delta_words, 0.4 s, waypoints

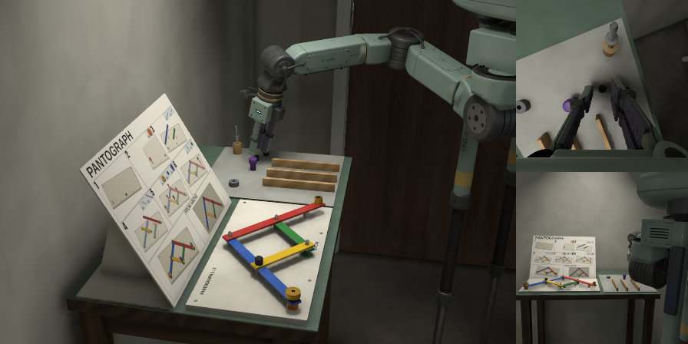R -4 663 1591, -21 97 13, 54 0 84, 30. Base. Camera 706, 0 42 91, 100 0 0

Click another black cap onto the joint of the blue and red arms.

R right 1 down 18 tipaway 0
